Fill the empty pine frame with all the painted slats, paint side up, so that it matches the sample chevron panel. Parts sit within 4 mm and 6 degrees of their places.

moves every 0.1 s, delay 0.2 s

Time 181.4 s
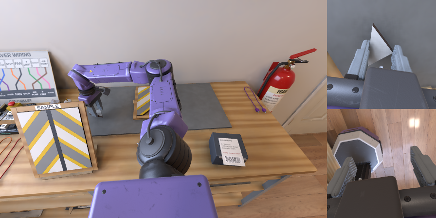C545 R586616158500600500507500400094e527510188 L416639383500600500530500595039e498573365 E586545

L552493502500544500500
L553493502500545500500
L554494502499545500500
L554496503499545500500
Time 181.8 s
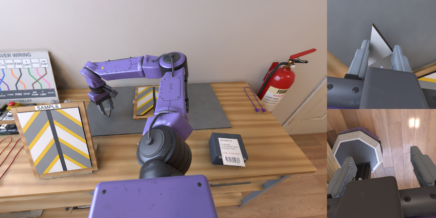C545 R586617158500600500507500400094e527510188 L431637384500600501568499573039e511566363 E586545

L554497503499545500500
L554499503499546500500e543495480
L554501502499546499500e542497478
L554503502499545499500e541499476
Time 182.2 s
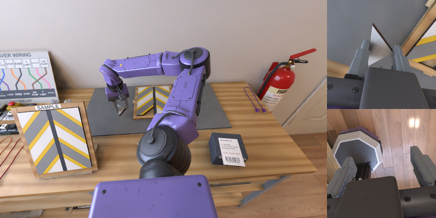C545 R586617158500600500507500400094e527510188 L450635385500600501596500528039e527560358 E586545

L554505502500545499500e537498475
L551506502500542500500e535500474
L546507502500539500500e529500476
L535506502499530500500e521502482
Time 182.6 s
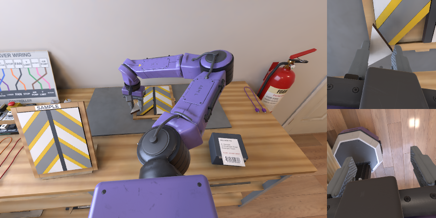C545 R586617158500600500507500400094e527510188 L468636385500600500596500473039e541560349 E586545

L523505501499520499500e514502488
L511503501500510499500e506501495
L505501500
L501500500500501500500
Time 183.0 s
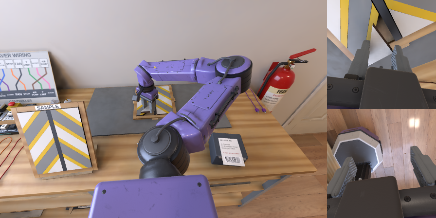C545 R586617158500600500507500400094e527510188 L482638386500600500578500438039e550560342 E586545

hold
hold
L499504500
L499508500500501500500
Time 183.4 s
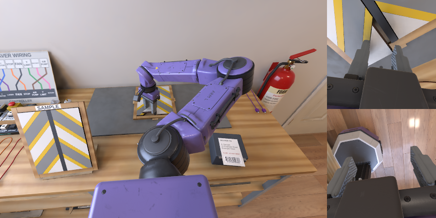C545 R586617158500600500507500400094e527510188 L483638386500600500576500435039e551560342 E586545

L499510500
L499509501
L500507500
L500505500
